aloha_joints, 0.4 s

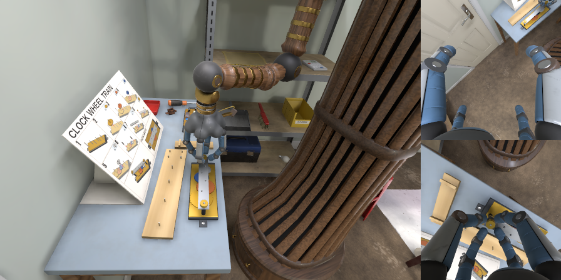R joints -8 2 -13 101 1 -103 -35, 520 -72 75, 0 1 -100, 55 83 1, 30, tips 0 -25 179, 24 0 179, 0 25 179, -25 0 179. L joints 101 50 -46 132 83 -115 86, 427 566 582, 49 -16 -86, -27 -96 2, 195, tips 0 110 179, 110 0 179, 0 -110 179, -110 0 179. Torso joints 575. Camera 720 447 575, -31 -73 -61, -94 35 6
[1.757, 0.880, -0.800, 2.307, 1.456, -2.004, 1.509, 1.00, 0.000, 0.110, 0.179, 0.110, 0.000, 0.179, 0.000, -0.110, 0.179, -0.110, 0.000, 0.179, -0.134, 0.033, -0.232, 1.763, 0.017, -1.789, -0.618, 0.16, 0.000, -0.025, 0.179, 0.024, 0.000, 0.179, 0.000, 0.025, 0.179, -0.025, 0.000, 0.179, 0.575]

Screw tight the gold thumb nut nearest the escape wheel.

[1.757, 0.880, -0.800, 2.307, 1.456, -2.004, 1.509, 1.00, 0.000, 0.110, 0.179, 0.110, 0.000, 0.179, 0.000, -0.110, 0.179, -0.110, 0.000, 0.179, -0.135, 0.032, -0.230, 1.764, 0.016, -1.790, -0.572, 0.10, 0.000, -0.020, 0.179, 0.019, 0.000, 0.179, 0.000, 0.019, 0.179, -0.020, 0.000, 0.179, 0.575]
